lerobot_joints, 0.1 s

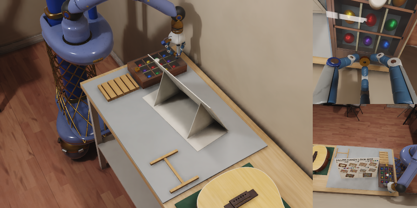R joints -32 49 27 82 -25 55 -93, 418 410 80, 1 0 -100, -93 37 -1, 32, tips 0 -24 146, 20 12 146, -21 12 146. Torso joints 531. Base. Camera 1755 -520 1441, -58 35 -73, 52 86 0
{"j1.pos": -32.1, "j2.pos": 48.5, "j3.pos": 26.7, "j4.pos": 82.3, "j5.pos": -24.7, "j6.pos": 54.9, "j7.pos": -93.2, "grip.pos": 22, "thumb_x.pos": 0.0, "thumb_y.pos": -24.2, "thumb_z.pos": 146.4, "index_x.pos": 20.2, "index_y.pos": 11.8, "index_z.pos": 146.2, "middle_x.pos": -21.0, "middle_y.pos": 12.1, "middle_z.pos": 146.4, "t1.pos": 531.4, "forward.pos": 0.0, "left.pos": 0.0, "turn_left.pos": 0.0}

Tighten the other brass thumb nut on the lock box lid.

{"j1.pos": -28.9, "j2.pos": 49.9, "j3.pos": 32.1, "j4.pos": 82.4, "j5.pos": -29.8, "j6.pos": 56.0, "j7.pos": -114.0, "grip.pos": 23, "thumb_x.pos": 0.0, "thumb_y.pos": -24.2, "thumb_z.pos": 146.5, "index_x.pos": 20.3, "index_y.pos": 11.3, "index_z.pos": 146.4, "middle_x.pos": -21.2, "middle_y.pos": 12.3, "middle_z.pos": 146.5, "t1.pos": 531.4, "forward.pos": 0.0, "left.pos": -0.1, "turn_left.pos": 0.0}
